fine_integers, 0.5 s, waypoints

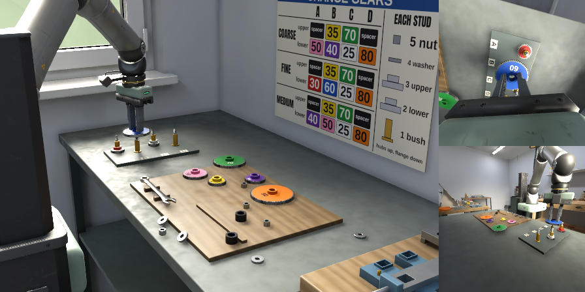R 504 -419 88, 0 0 -100, 95 30 0, 22. Base. Camera -875 54 506, 84 -45 -32, -48 -88 -1
50381,-41908,8839,-18506,-25323,-34,2245,0,0,0

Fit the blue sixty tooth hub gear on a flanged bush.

50328,-41835,7606,-18503,-25325,-26,0,-4,0,0
